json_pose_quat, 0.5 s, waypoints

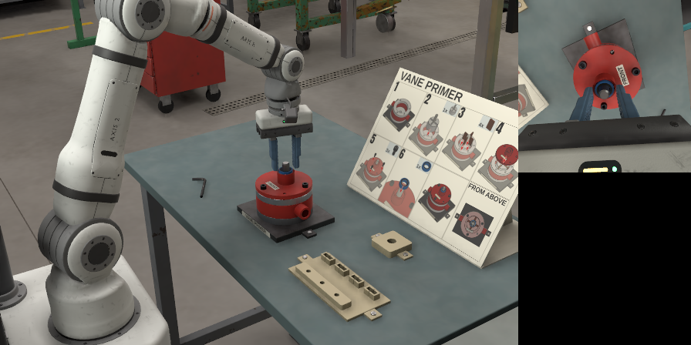R 534 124 980, 0 0 -100, -97 26 0, 35. Camera -119 -1048 1632, 40 80 -45, 88 -47 -4
{"arm": {"position": [0.534, 0.124, 0.980], "rotation": [0.001, 0.609, -0.793, 0.000], "gripper": 0.035}}

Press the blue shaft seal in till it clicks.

{"arm": {"position": [0.534, 0.125, 0.974], "rotation": [0.002, 0.609, -0.793, 0.000]}}
